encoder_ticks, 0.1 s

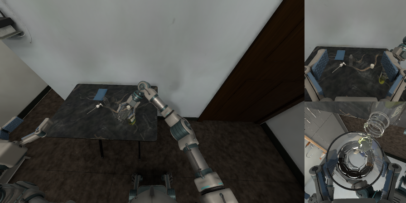R joints 90 -8 -50 48 -79 96 -114, 534 177 936, -44 63 -64, -31 -78 -55, 74. L joints 42 64 49 144 -103 94 33, 358 394 1193, 99 -7 -7, -7 -100 0, 96. Torso joints 205. Base. Head -1 51. Camera 183 4 1498, 62 -1 -78, -2 -100 0
3072,1953,1478,2589,1152,3141,753,74,2521,2779,2604,3687,881,3119,2421,96,205,0,0,2048,2036,2630

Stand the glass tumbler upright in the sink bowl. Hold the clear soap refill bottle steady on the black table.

3072,1953,1479,2589,1153,3142,754,64,2521,2779,2604,3688,882,3119,2421,96,205,0,0,2048,2036,2630
